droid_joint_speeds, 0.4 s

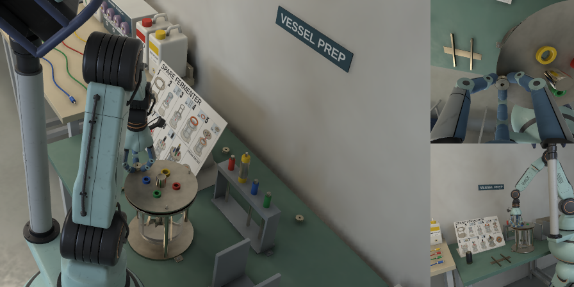R joints -51 13 126 -5 39 162, 237 293 1014, -1 0 -100, -30 -95 0, 19, tips 0 -17 147, 16 9 147, -15 9 146. Torso joints 314. Base. Camera -243 -689 2036, 47 61 -65, 83 -55 8

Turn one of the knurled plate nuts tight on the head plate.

[0.00, 0.00, 0.00, 0.00, 0.00, 0.00, 0.80, 0.000, -0.045, 0.015, 0.049, 0.028, 0.019, -0.042, 0.030, 0.018, 0.000, 0.000, 0.000, 0.000]
